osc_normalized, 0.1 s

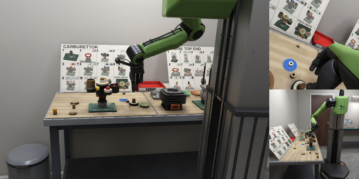R 193 -463 88, 1 -8 -100, -17 -98 8, 27, tips 15 25 124, 24 69 126, 6 67 125, -10 40 66. Base. Camera 220 719 414, -2 -96 -27, -100 1 4

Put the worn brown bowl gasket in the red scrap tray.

[0.000, 0.000, 0.000, 0.000, 0.000, 0.000, -0.10, 0.000, -0.080, -0.003, -0.013, 0.075, -0.005, 0.002, -0.055, -0.115, 0.000, 0.000, 0.000, 0.000, 0.000, 0.000]
